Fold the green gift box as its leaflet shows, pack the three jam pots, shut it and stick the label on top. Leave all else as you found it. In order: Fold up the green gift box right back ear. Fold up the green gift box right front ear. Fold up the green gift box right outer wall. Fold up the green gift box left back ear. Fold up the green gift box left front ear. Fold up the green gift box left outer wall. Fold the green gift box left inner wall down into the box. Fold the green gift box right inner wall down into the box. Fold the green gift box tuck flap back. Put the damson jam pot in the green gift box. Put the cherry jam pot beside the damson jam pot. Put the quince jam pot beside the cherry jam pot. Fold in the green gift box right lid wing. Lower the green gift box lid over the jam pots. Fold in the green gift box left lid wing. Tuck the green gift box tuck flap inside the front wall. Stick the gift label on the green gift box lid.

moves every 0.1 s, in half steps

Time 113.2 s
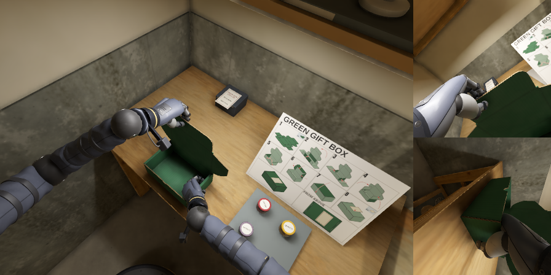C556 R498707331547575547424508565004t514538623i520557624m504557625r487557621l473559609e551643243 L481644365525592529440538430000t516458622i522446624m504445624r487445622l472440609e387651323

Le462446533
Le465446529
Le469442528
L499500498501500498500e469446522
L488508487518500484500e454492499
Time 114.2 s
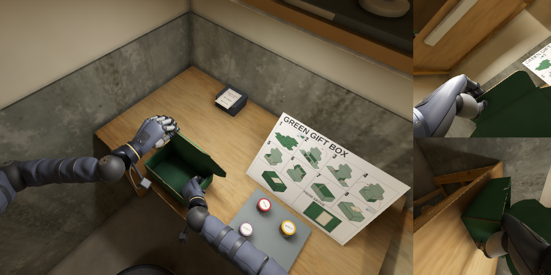C556 R498707331547575547424508565004t514539623i520558624m504557625r487557621l473559609e551643243 L474647357553557562462582457000t516457622i523445625m504444625r487443622l473439609e361654319

L488556487534498469500t502480490i497515493m500506497e479582423
L492560494533498471500e494574426
L496558499533498471500e505550448
Rt500525489m500488494r501499500 L499558504535498471500e518530471
L502554506533498471500e532526480
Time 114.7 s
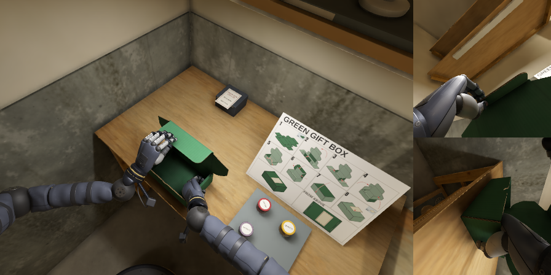C556 R498707331547575547424508565004t514538623i520557624m503557625r488557621l473559609e551643243 L473658356564517575488598487000t515458622i519445624m504444624r487445621l473443609e359669305

L501536504520500483500e525520486
L501516504503500497500t502485494i501510497m500503499r500502499
L499498502490498507500t501495498i500503499m500501500r500501500
L499486502480498517500t500501500i500499500m500499500r500499500l500499500
L498474501472498523500t500501500i499498500m500498500r500497500l500498500
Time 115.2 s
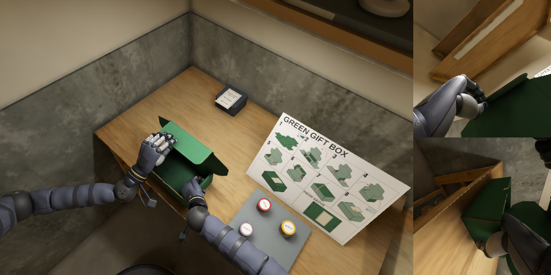C556 R498707331547575547424508565004t514538623i520557624m503557625r488557621l473559609e551643243 L473659356563523574485597483001t515460623i520444624m504444624r487444621l474442608e360671302

L498468501468498526500t500499500i499500500m500500499r500499500l500499500
L498470501473500523500t500500499i499500500m500499500r500499500l500499500e489476524
L501478502480502517500t500503499i500497499m500496500r500496500l500496500e493470533
L501484504485500513500t500509501i501492500m500491501r500492500l499492500e499474530
L503488503486500510500i501492500m500494501r500494500l499494501
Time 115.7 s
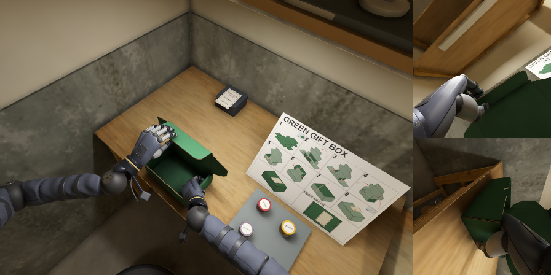C556 R498707331547575547424508565004t513538623i520557624m503557625r488557621l473559609e551643243 L473653355557548567469588464014t515465623i519437624m504436624r487437621l473436609e358666308

L503486503488500510500t500510502i502489501m500494501r500493501l499493501
L501484502490500509500t500507501i501494501l500495500
L497478497490500507500t500507500m500495500r500494500l500494500
L490470486490500507500t500505500
L475462472492500507500t500506500i500497500m500495500r500495500l500495500
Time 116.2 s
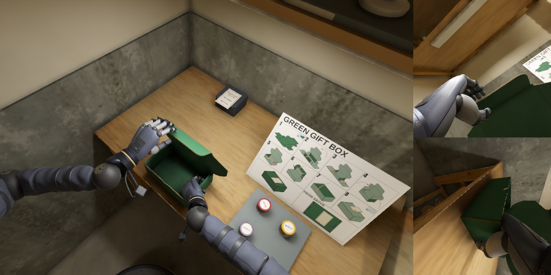C556 R498707331547575547424508565004t514538623i520557624m503557625r488557621l473559609e551643243 L471647353553558562462581456031t515476624i521430626m504430625r487429621l473427609e358659314

L467460462494500506500
L477474472495500506500
hold
hold
hold
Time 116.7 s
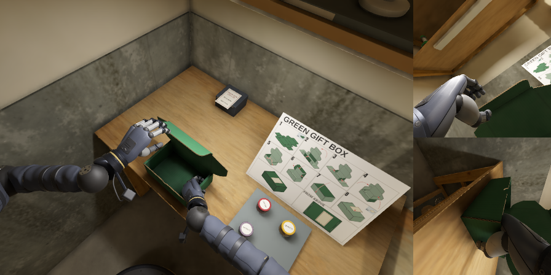C556 R498707331547575547424508565004t513538623i520557624m503557625r488557621l473559609e551643243 L467642348551561560460579454037t515479624i521427626m504427625r487427622l473425609e355656315

hold
hold
R502498501507498504500t500513495i500494498m501494497 L489504505496500501500t500501500i500499500m500499500r500499500l500499500
R501492502511498509500t500501500i500499500m500499500r500499500 L481508512492500502500t500502500i500498500m500498500r500498500l500498500e476482503
R500492500511500507500t500499500i500502500m500501500r500502500l500502500 L474508516490500503500e467476502
R498492501i500501500r500501500l500501500 L469510516490502503500t500502500i500498500m500498500r500498500l500498500e464476498
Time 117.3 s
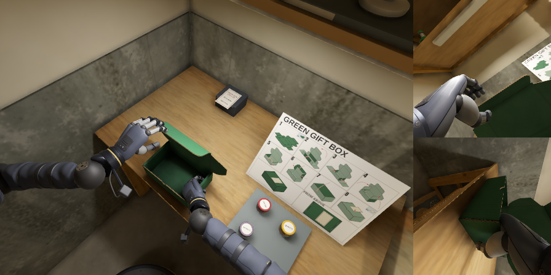C556 R498706332543575551424501564008t513536624i520558624m503558625r488558621l473560609e552644240 L463644351550565557459576450041t515481624i521425626m504425625r487425622l473423609e350653316

R500494500t500500499i500502500m500502499r500502500l500502500 L465510517489502503500e461474497
R500492500t500501499i500501500m500500499r500501500l500501500 L466510519489502503500t500502500m500498500r500498500l500498500e461472497
R499478498t501490500i500510501m500508500r500507500l500509500 L466510519489502503500i500499500
R499460496t501492500i500507500m500506500r500504500l500506500e511472507 L464512519487500504500t500502500i500498500m500498500r500498500l499498500
R497438497t501486501i501514501m501513501r500509500l500512500 L466512519487500504500m500499500
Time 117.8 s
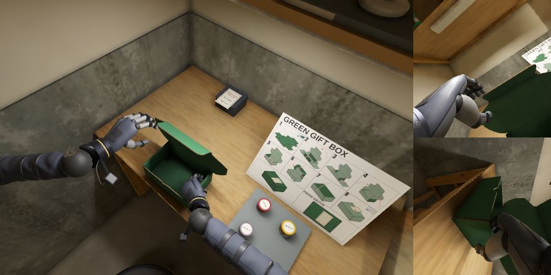C556 R498700331543574551424500565022t514529624i520566625m503565624r488564621l473567609e553641240 L454647355549573549455569442045t515483624i521423626m504423625r487423622l473421609e340645315

R497422497t501496501i501505501m501505501r500505500l500504500 L466514519487502504500t500502500i500498500m500498500r500498500l500498500
R496418495t501491500i501511500m501510500r500510500l500510500 L468516518487502504500m500499500
R494426495t501497500i500503500m501503500r500505500l500504500 L470514518487502506500t500502500m500499500r500498500l500498500
R496452495499508504500t500492500i500507500m500508500r500510500l500507500 L474514516487502506500i500499500m500499500l500499500
R501480496499520511500t500497500i500501500m500503500r500504500l500503500 L477514515487502504500t500502500i500498500m500498500r500498500l500499500
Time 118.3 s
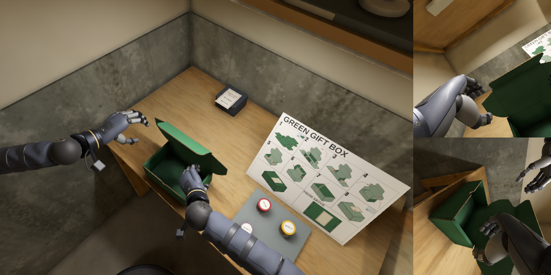C556 R496681330544575550425499566043t515518624i521577626m504576625r488575622l473578609e556632242 L445651360546580538451559435049t515485624i521421626m504421625r487420622l473418609e332638313

R502494493501534518500t500494500i500504500m500505500r500506500l500505500 L481516514487502504500
R504496493502548529500t500497500i500502500e486532502 L485516513487500504500t500502500i500498500m500498500r500498500l500498500
R506494492503562537500t500496500i500503500m500504500r500504500l500504500 L489516512487500504500
R510494491504574541500t500497500i500503500m500503500r500503500l500503500 L491518511485502505500t500503500i500498500m500498500r500498500l500498500
R513494488503582545500t500497500l500503500 L491520513483502505500
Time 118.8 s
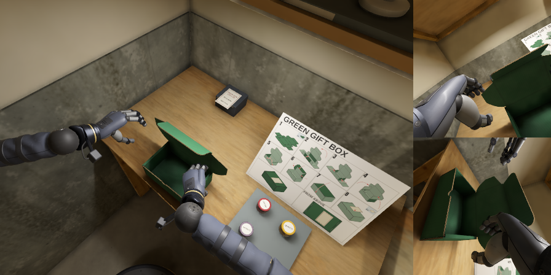C556 R498680327540586530469481593055t515512624i521582626m504582625r488582622l473585609e552642242 L441656363543586526448548429055t514488624i521419626m504418625r487418622l473415609e330633313

R515496487504584547500t500497500i500503500m500503500r500503500l500503500e469544514 L493524511483502505500t501503500i500497500m500497500r500498500l500498500
R518496484503580545500m500502500e472536511 L493526512481502506500m500498500
R521496481505574543500t500498500i500502500m500503500r500502500l500502500e476534503 L493528512480502508500t500502500i500497500m500497500r500497500l500498500
R525498480502562535500 L495526512480502508500
R527500479502550527500t500498500i500502500m500502500r500502500l500501500 L497528511479502506500t500502500i500498500m500498500r500497500l500498500
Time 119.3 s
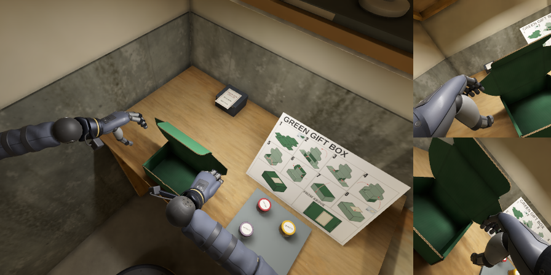C556 R502679322516598512546481587062t515509625i521585626m504586625r488585622l473589609e545652243 L439664366538592509444530423062t515491624i521415626m504415625r487414622l473412609e331631316

R528500477501532518500 L497528511479502506500t500502500l500499500
R533502471501516510500t500498500i500502500m500501500r500502500l500501500 L497530511481502508500t500503500i500498500m500498500r500498500
R552508459 L497528511481502506500l500499500e515490514
R575514446500498500500t500498500m500501500r500501500l500501500 L497526511481502506500t500503500i500497500m500497500r501498500l500498500e517494514
R595520434500494500500i500501500m500501500 L497524509483502507500l500498499e516498512
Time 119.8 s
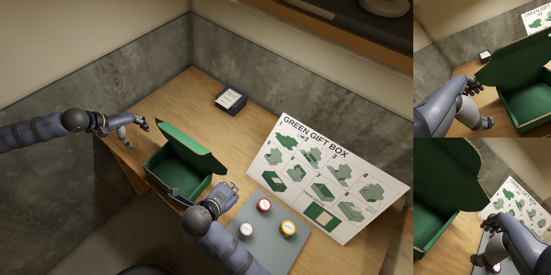C556 R515681312509599511560485579066t515507625i521587626m504587625r488588622l473590609e552651229 L438672369532594490442511420068t515495624i521412626m504412625r487412622l473410609e335630319

R603524427500494500500m500502500r500501500l500501500 L500524506485502507500t500503500i500497500m500497500r500497500l500498499e516502510
R594522432500496500500i500501500 L498518507487502504500t500502500e515504508
R575518444500496500500 L496516507489502503500i500499500
R543510470 L497510505
R514504492 Ll499496499
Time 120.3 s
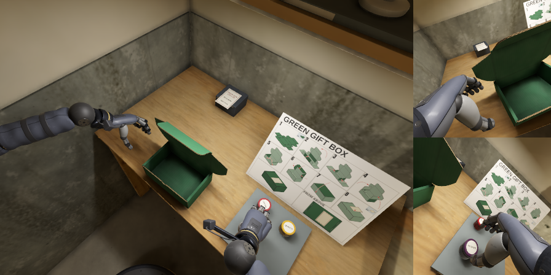C556 R537686296508599512557485581068t515506625i521588626m504589625r488589622l473591609e561635201 L438677370528594479440500420073t515497624i521409626m504409625r487409622l473411609e339630321

hold
hold
R503530495500496500500l500499500
R505558490500492500500t501505500i500498500m500498500r500498500l500498501
R504562493500494500500t500502500m500497500
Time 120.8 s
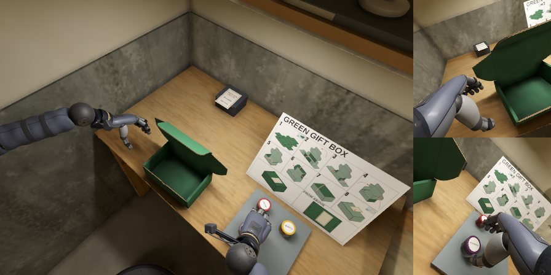C556 R537693295508599512554486583067t515507625i521588626m504588625r488588622l473590609e561636199 L437677370528594479440500420073t515497624i521409626m504409625r487409622l473408608e339630321

R501550498t500507500i500496500r500496500l500497500
R500540500t500501500i500498500m500497500l500497500
R498530501t500506500i500497500r500495500l500495500
R498516501t501515499i500492500m500495500r500495500l500495500
Rt500505500i500493500m500493500r500494500l500494500
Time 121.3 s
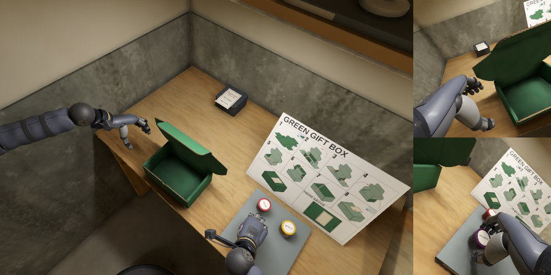C556 R537703295508599512554486583052t515516625i521582626m504584625r488582622l473583609e559640199 L438677370528594479440500420073t515497624i521409626m504409625r487409622l473408608e339630321

Rt500504500i500488500m500488500r500488500l499489500
Rt500499500i500499500m500491500r500493500l499495500
R500500500t501513498i500496499m500501500r500498500l500499500
Rt502525494i499492498m500501499
Rt502531491i499486497m500498498
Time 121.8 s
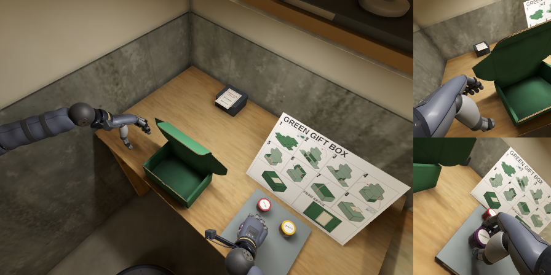C556 R538703295508599512554486583042t516522624i521579625m504578625r488574622l473576609e559640199 L438677370528594479440500420073t515497624i521409626m504409625r487409622l473408608e339630321

Rt502526492i499483497m500494498
Rt502525492i499479496m501490497r500498500l500498500
Rm501489498
Rm501490498l500498500
Rt503526492
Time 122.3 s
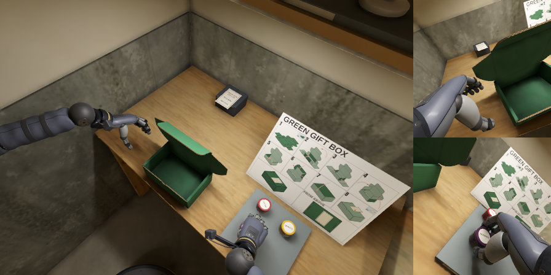C556 R538703295508599512554486583041t515523624i521579625m504578625r488572622l473575609e559640199 L438677370528594479440500420073t515497624i521409626m504409625r487409622l473408608e339630321

R500494500e504492505
R498472501
R496446501
R489436505
R479440513500498500500
